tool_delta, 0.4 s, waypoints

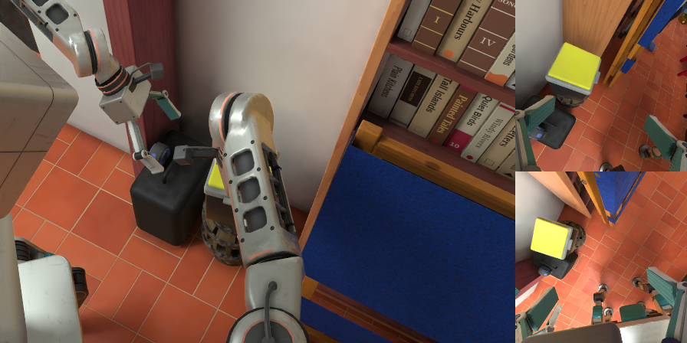R 44 1062 499, 0 100 0, 28 0 -96, 144. L -89 1207 690, 54 80 -26, -16 -20 -97, 144. Camera 1832, 7 88 46, 100 -8 0

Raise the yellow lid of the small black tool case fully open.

R500500500500500500501 L529498632506547537500
